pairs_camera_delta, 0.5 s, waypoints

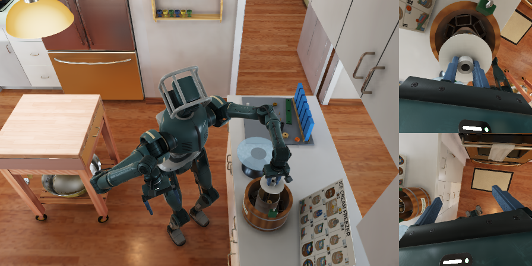R -144 301 1273, 27 86 44, -92 36 -13, 110. L 350 234 1467, 0 69 73, -98 13 -12, 31. Base. Camera 1507, 0 -68 -73

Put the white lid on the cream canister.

R: position x=+0 y=+0 z=+0 | L: position x=+0 y=+26 z=+28 rotation rx=-0.2 ry=+0.2 rz=+0.1 grip=-4 | base forward=+0 left=+0 turn_left=+0.0
